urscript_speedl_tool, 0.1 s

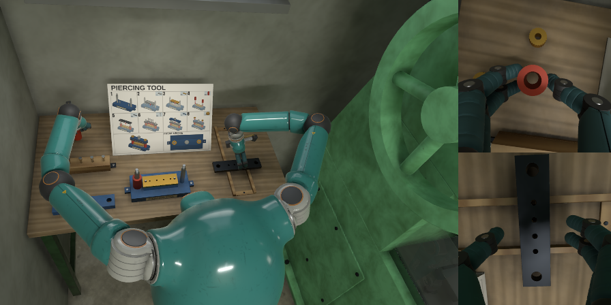R 253 1140 905, 29 95 7, 25 0 -97, 76, tips 0 -47 146, 12 46 147, -12 46 147. L -421 1131 948, -15 88 45, 94 -1 34, 26, tips 0 21 146, 12 -22 147, -12 -22 147. Base. Camera 1216, 14 77 63, 98 -18 0

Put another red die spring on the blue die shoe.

speedl(in_tool([0.000, 0.000, 0.000, 0.00, 0.00, 0.00]), a=5) # right
rq_move(101) # right
set_thumb([0.000, 0.000, 0.000]) # right
set_index([0.000, 0.000, 0.000]) # right
set_middle([0.000, 0.000, 0.000]) # right
speedl(in_tool([-0.083, 0.171, -0.125, -0.13, -0.03, 0.26]), a=5) # left
rq_move(233) # left
set_thumb([0.000, 0.000, 0.000]) # left
set_index([0.000, 0.000, 0.000]) # left
set_middle([0.000, 0.000, 0.000]) # left
set_base([0.000, 0.000, 0.00])
